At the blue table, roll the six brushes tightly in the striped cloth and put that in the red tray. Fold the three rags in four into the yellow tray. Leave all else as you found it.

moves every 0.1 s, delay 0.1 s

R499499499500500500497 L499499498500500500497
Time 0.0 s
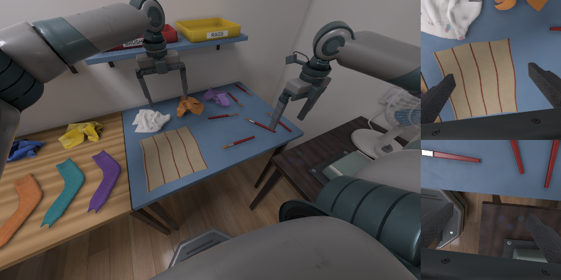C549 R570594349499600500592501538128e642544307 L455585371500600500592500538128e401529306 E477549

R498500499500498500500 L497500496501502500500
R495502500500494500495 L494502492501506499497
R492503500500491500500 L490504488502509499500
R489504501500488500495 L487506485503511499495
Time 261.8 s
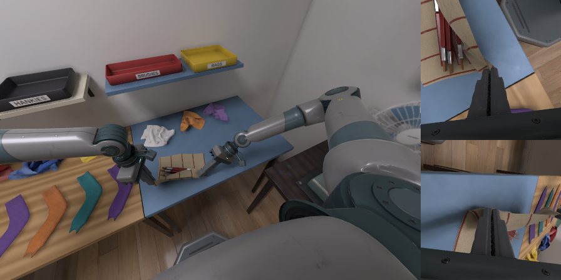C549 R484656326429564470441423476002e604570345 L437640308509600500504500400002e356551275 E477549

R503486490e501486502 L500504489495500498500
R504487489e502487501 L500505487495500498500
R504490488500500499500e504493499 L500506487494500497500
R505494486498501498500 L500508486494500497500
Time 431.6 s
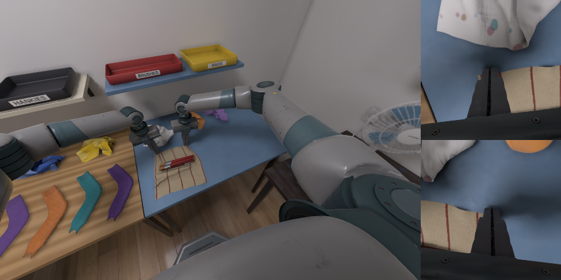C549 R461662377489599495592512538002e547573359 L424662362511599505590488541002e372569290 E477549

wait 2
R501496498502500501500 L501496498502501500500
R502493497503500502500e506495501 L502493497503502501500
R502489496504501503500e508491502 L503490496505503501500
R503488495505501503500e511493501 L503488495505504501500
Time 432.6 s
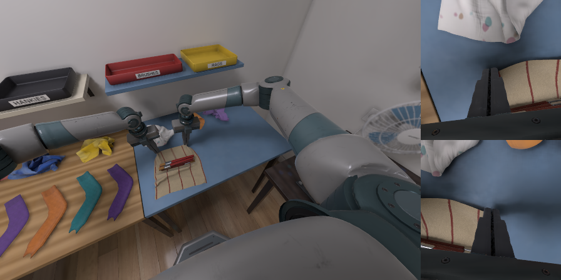C549 R462656375484599504592514538002e553569360 L425656360509599514592486536002e368565287 E477549

R504485491506500504500 L504486491507501502500
R504485490507500504500 L504486490507501501500
R504485489507500504500 L504487489507500501500
R504486488506500504500 L504487489507500502500e492491493
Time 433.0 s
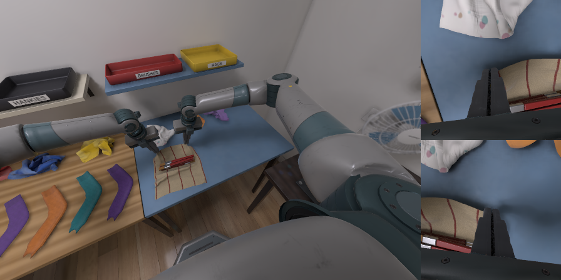C549 R463651372479597512591515539002e559566360 L426651357507597523593485533002e364562284 E477549

R505487488506500504500 L505488488507500502500
R505488487506499504500 L505489488507500502500
R505489487507499503500 L505490488507500502500
R505490487506500503500 L505490488507500502500
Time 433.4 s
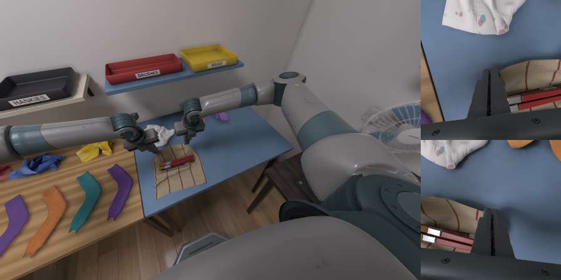C549 R465646368474595520590516540002e564565360 L428647353505595531593485532002e361559281 E477549

R505492487506500503500e508498499 L506492487507501502500
R506493487506500503500 L505493487507501502500
R506494486507500504500 L505495486508500502500
R506495485508500504500 L506496486508500502500
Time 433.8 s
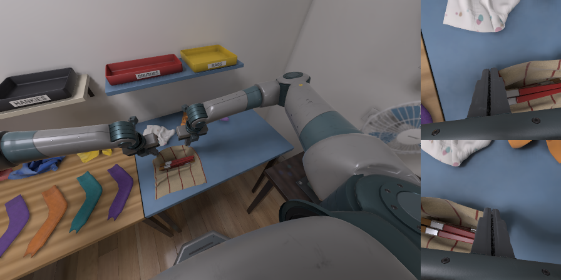C549 R467644364471592527589516542002e567565359 L429645349502592540594484530002e359560279 E477549

R506496485508500503500 L506497486508500503500
R506496486508500503500 L506496487508500503500
R505497488507500502500 L505496488507500503500
R504498490505500502500 L504497490505500502500
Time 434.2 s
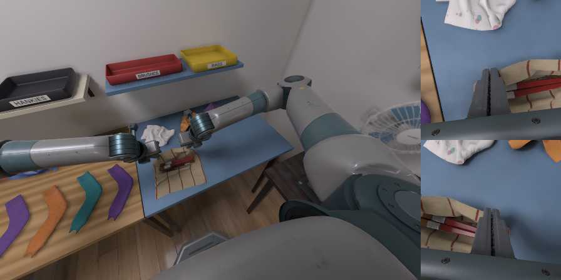C549 R469643359467587536589515543002e570568359 L431644344500587549595484529002e358563277 E477549

R502498493503500501500 L502498494503500502500e500500501
L501499497
hold
hold
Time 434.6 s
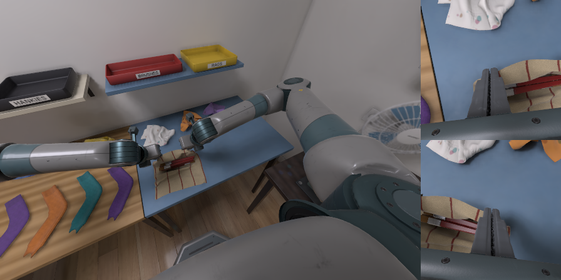C549 R469642357466585539589515544002e570569358 L432643343498585552595485528002e358563277 E477549

hold
hold
R502500497502500501500 L501500496502500500500
R504501494504499502500 L501501493504500501500
R506502492506499503500 L501502490506501502500
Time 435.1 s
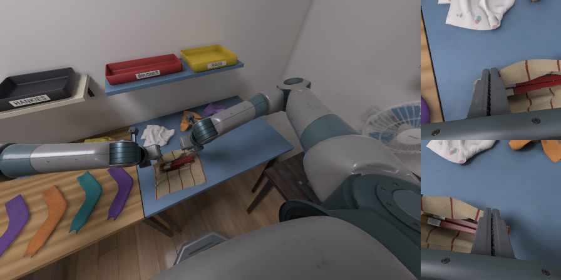C549 R470643356466585540589515544002e570569358 L432643342498585553595485528002e358563277 E477549

R506502490507499504500e505510497 L502502490508501502500
R506502489507500504500 L502503489508501502500
R505502489507499504500 L503503489508500502500
R505504490507499504500 L503503490508500502500
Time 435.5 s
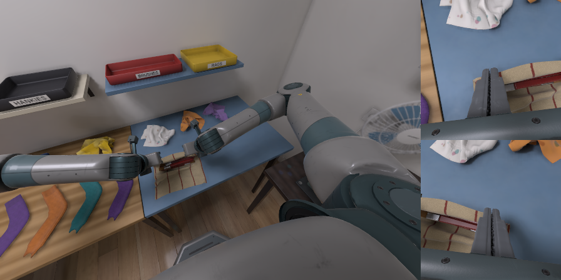C549 R472643353462579547587515546002e572573357 L433645339496579561595485526002e357568275 E477549

R505505491507499504500 L503504491508500502500
R505506491507500504500 L503505491508501502500
R504506491507500503500 L502506491507501502500
R504506492506500503500 L502505492506501502500e502512498
